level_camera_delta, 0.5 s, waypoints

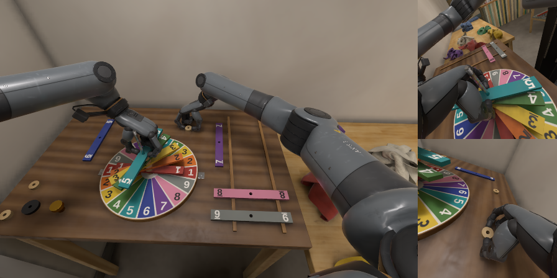R -82 524 551, -8 95 -29, -93 4 36, 11, tips 17 27 107, 26 66 108, 6 44 69, -13 41 61. L -188 426 340, -6 96 -26, -100 -6 1, 12, tips 17 -26 108, 26 -64 109, 6 -45 64, -14 -43 57. Base. Camera 525, 0 73 69, 100 0 0

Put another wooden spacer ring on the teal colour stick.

R500500500500500500489t501502500i500497500m500500498r500501497 L500500499500500500498t500499500i500501500m500500501r500500501 B500500500
